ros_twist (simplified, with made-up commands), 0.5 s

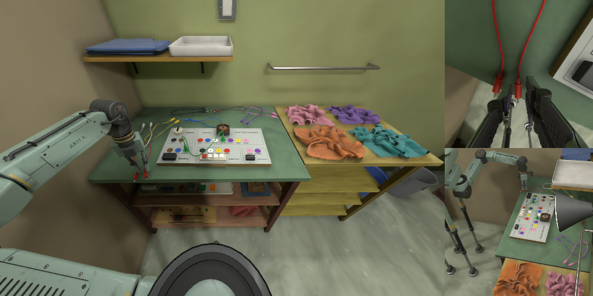R 673 234 48, -1 0 -100, 29 -96 0, 20. Base. Camera 237 -15 511, 72 -13 -69, -18 -98 0

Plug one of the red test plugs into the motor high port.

twist: {linear: {x: 0.001, y: 0.002, z: -0.025}, angular: {x: 0.00, y: 0.00, z: 0.00}}
gripper: {position: 0.020}
cmd_vel: {linear: {x: 0.000, y: 0.000}, angular: {z: 0.000}}
